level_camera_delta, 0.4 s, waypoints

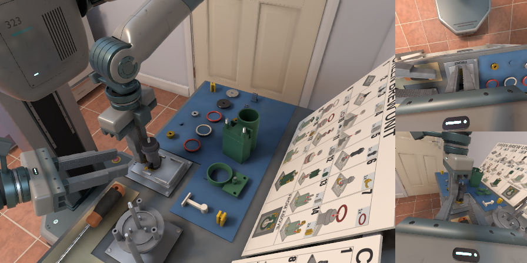R -195 452 377, 76 34 55, 58 0 -81, 46. L -160 507 444, 0 100 0, 49 0 87, 11. Camera 538, -3 70 72, 100 4 0

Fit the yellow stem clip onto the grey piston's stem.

R500500500500500500500 L501500499500500500510
